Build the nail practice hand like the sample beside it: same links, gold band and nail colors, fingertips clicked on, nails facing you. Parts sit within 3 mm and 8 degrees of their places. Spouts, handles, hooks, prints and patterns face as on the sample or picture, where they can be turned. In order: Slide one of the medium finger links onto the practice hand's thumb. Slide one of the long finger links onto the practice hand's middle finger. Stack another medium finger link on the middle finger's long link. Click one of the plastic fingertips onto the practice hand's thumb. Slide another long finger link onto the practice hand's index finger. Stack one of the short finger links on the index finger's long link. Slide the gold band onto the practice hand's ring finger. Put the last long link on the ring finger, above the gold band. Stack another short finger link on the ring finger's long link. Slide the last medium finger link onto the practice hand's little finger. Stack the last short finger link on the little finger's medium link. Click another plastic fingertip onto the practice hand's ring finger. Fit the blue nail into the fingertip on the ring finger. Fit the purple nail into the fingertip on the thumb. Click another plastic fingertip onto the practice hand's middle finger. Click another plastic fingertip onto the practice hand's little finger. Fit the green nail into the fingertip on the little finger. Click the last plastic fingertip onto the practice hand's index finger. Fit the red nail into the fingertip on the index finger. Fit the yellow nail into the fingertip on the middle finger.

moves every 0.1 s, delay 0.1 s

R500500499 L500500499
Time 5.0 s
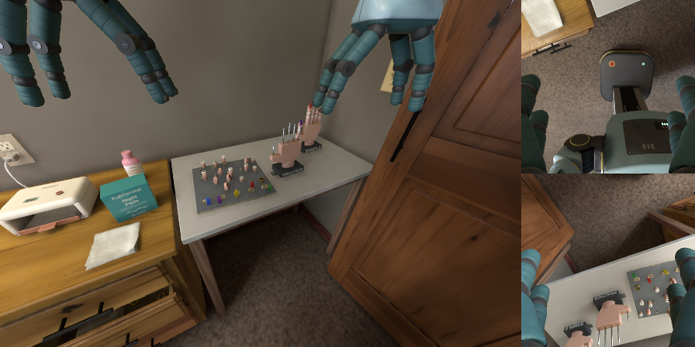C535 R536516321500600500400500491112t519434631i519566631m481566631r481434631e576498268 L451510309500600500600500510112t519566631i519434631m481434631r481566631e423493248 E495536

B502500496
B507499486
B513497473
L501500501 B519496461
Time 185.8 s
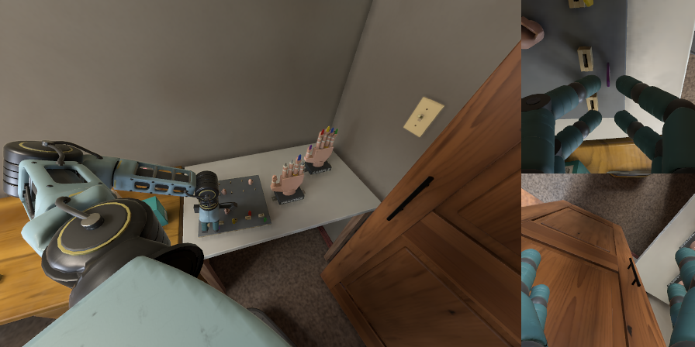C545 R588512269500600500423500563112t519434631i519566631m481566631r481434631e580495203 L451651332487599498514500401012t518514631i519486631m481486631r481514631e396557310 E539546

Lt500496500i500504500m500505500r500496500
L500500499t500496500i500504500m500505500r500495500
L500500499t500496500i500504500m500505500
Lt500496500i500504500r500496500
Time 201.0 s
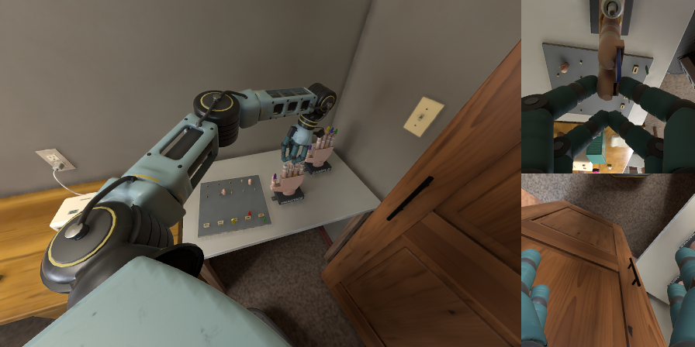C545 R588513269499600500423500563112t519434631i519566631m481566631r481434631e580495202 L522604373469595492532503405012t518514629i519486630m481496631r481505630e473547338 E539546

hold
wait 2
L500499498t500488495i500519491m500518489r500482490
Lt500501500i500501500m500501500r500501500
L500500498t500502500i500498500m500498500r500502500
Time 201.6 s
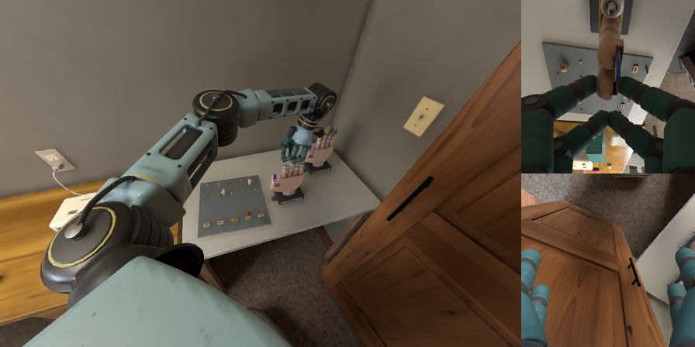C545 R588512268500600500423500563112t519434631i519566631m481566631r481434631e579495202 L522604372469595492532503405013t518514629i519485630m481495631r481506630e473547337 E539546

L499499498t500504500i500496500m500496500r500504500
L499494498t500508501i500493500m500487500r500512500
L499486499t500509501i500492500m500485500r500513500
L499475499t500504501i500495500
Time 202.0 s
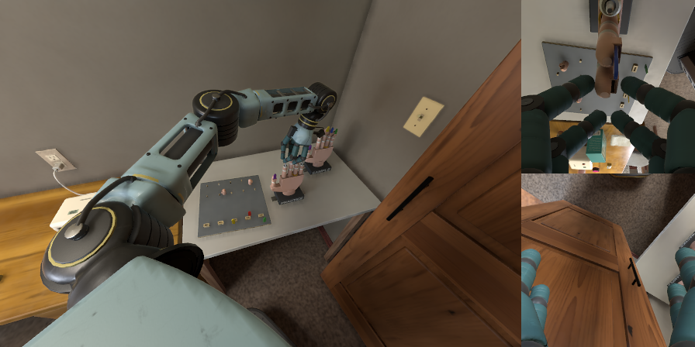C545 R588512269499600500423500563112t519434631i519566631m481566631r481434631e580495202 L522603372469595492532503405024t518520630i519479631m481488631r481513631e473547338 E539546

L498469499500499500500i500499500
L494473498500498500500i500502500r500503500
L488482498500497499500m500498500
L480496499500494499500
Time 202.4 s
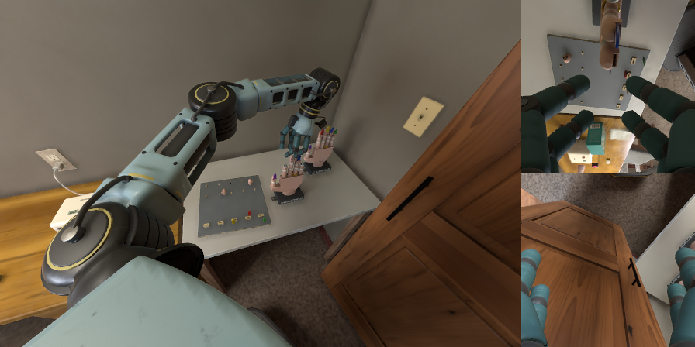C545 R588512269499600500423500563112t519434631i519566631m481566631r481434631e579495202 L521594372469595492533503406029t518522631i519477631m481479631r481521631e472543337 E539546

L472507499500491498500
L463519499501487498500
L456529498501483497500
L451535498501480497500
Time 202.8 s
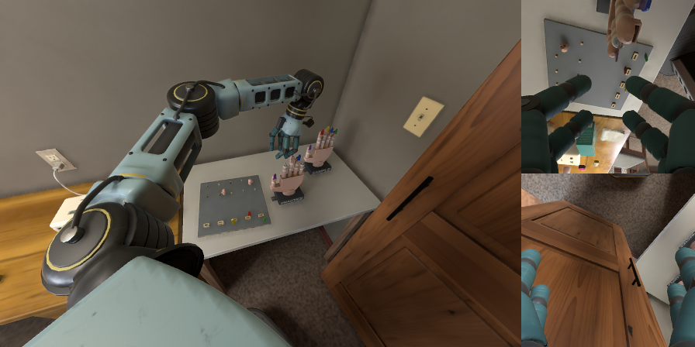C545 R588512269499600500423500563112t519434631i519566631m481566631r481434631e580495202 L511597372473596490544503410028t518522631i519478631m481478631r481522631e461543340 E539546

L449538498501479496500
L448539498501478496500
L449538497502478496500
L449538497502478497500
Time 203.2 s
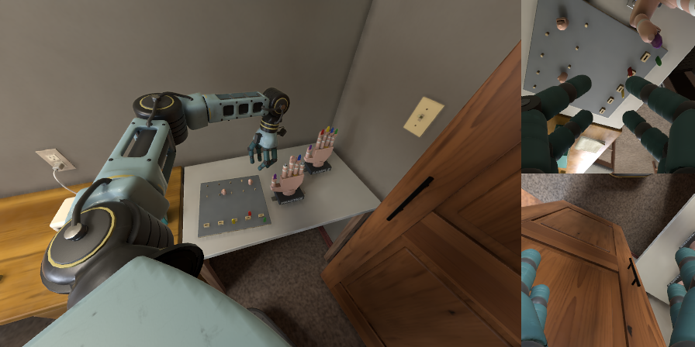C545 R588512269499600500423500563112t519434631i519566631m481566631r481434631e580495202 L494611372480597485565501424028t518522631i519478631m481478631r481522631e442549340 E539546

L449538498502479497500
L449539498503479497500
L449539498503479497500
L450538498503479497500
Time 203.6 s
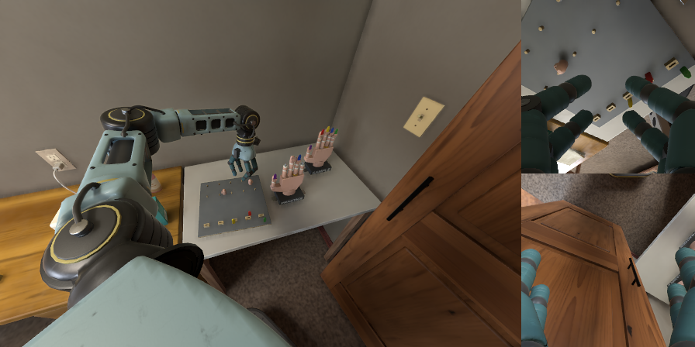C545 R588512269499600500423500563112t519434631i519566631m481566631r481434631e580495202 L477625372488598484583501444028t518522631i519478631m481478631r481522631e426554335 E539546

L451538498503479498500
L454539498504480498500
L459539499504483499500
L471534499502489499500
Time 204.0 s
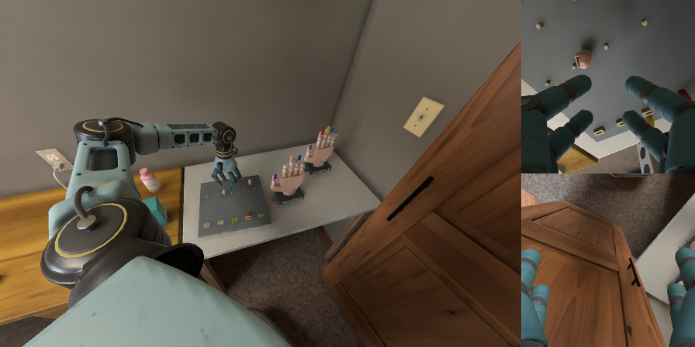C545 R588512269500600500423500563112t519434631i519566631m481566631r481434631e580495202 L460639372495599485594499466028t518522631i519478631m481478631r481522631e414557328 E539546

L483527499501494500500
L493516499
L497507499
hold
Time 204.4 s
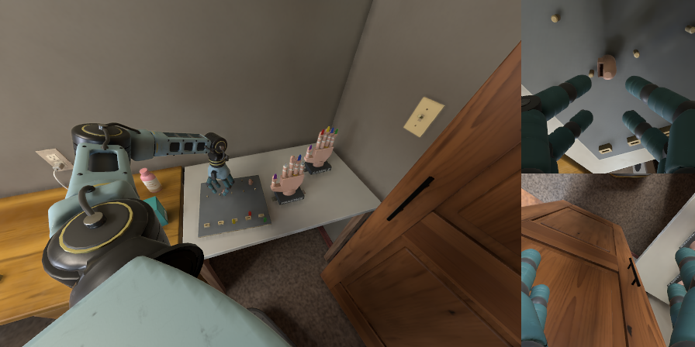C545 R588512269500600500423500563112t519434631i519566631m481566631r481434631e580495202 L454648372497599486596499474028t518522631i519478631m481478631r481522631e412558327 E539546

hold
hold
hold
L501499499
hold
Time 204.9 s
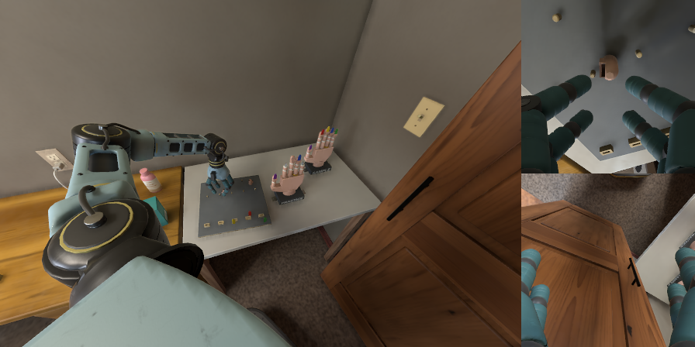C545 R588512269500600500423500563112t519434631i519566631m481566631r481434631e580495202 L454648372497599486596500474028t518522631i519478631m481478631r481522631e412559327 E539546

L502499499
hold
hold
hold
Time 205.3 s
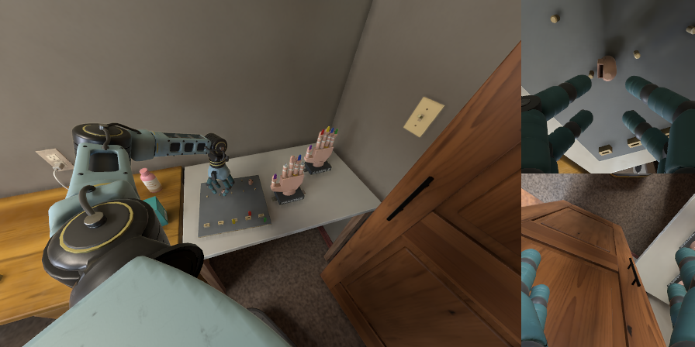C545 R588512269500600500423500563112t519434631i519566631m481566631r481434631e580495202 L454648372497599486596500474028t518522631i519478631m481478631r481522631e412559327 E539546

L500505499501501500500
L499511499
L499515498
L499515498500501500500
L500511499e507499506
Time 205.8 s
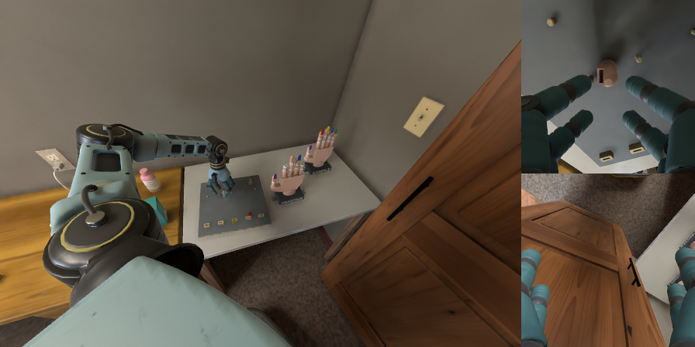C545 R588512269500600500423500563112t519434631i519566631m481566631r481434631e580495202 L454651372496599487596500473028t518522631i519478631m481478631r481522631e413559327 E539546

L500505499e505497504
Le503498502
hold
hold
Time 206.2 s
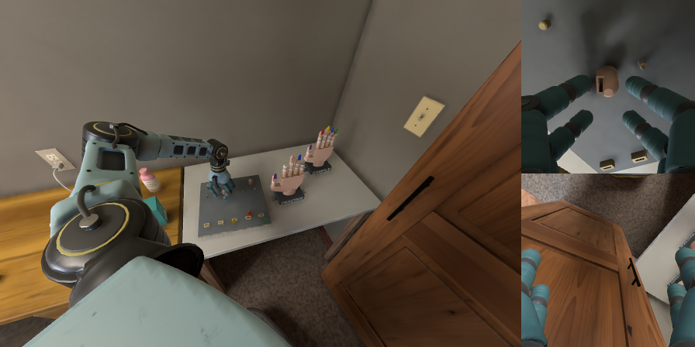C545 R588512269500600500423500563112t519434631i519566631m481566631r481434631e580495202 L454654372496599487596500472028t518522631i519478631m481478631r481522631e414559328 E539546

hold
hold
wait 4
L499500498t500496500i500505500m500505500r500496500
L500501498
